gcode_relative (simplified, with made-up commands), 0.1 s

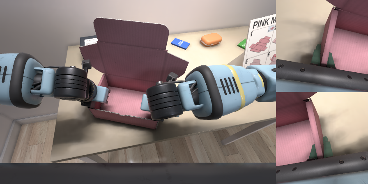R 427 -76 824, 40 -9 -91, -21 -98 0, 9. L 474 144 822, 40 -8 -91, -20 -98 0, 9. Base. Head 0 56. Camera 193 -1 1273, 56 0 -83, 0 -100 0

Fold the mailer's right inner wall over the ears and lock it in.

T1 G91 G1 X-3.8 Y6.9 Z-0.2 A0.0 B0.5 C-0.6 S7.7
T2 G91 G1 X-2.6 Y7.4 Z0.0 A-0.3 B-0.1 C-0.6 S8.0
